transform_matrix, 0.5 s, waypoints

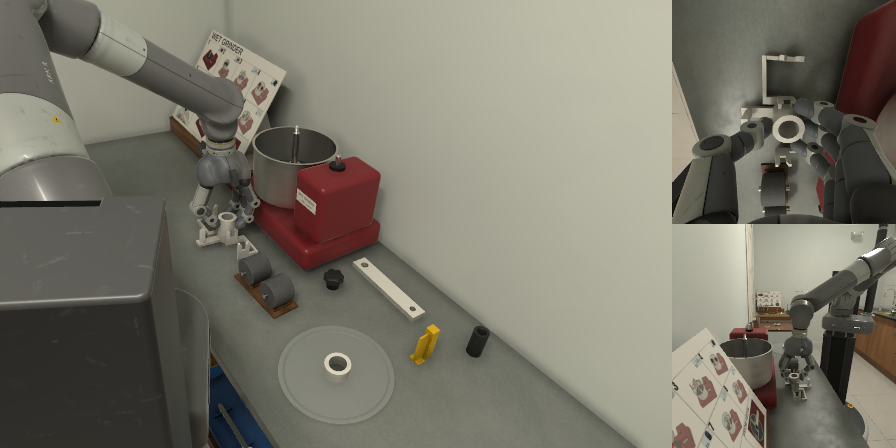R 572 -134 61, 1 -3 -100, 43 -90 3, 36, tips 0 -25 173, 30 21 176, 0 34 178, -30 21 175. Base. Camera -336 -137 691, 79 -23 -57, -20 -97 12
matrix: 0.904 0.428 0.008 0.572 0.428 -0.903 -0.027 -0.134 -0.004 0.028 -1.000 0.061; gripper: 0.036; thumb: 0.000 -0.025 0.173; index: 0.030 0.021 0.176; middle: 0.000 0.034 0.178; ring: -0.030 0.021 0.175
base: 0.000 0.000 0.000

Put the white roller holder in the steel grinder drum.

matrix: 0.936 0.352 0.006 0.572 0.352 -0.936 -0.029 -0.132 -0.005 0.030 -1.000 0.084; gripper: 0.023; thumb: 0.000 -0.026 0.175; index: 0.030 0.025 0.177; middle: 0.000 0.025 0.177; ring: -0.030 0.026 0.177
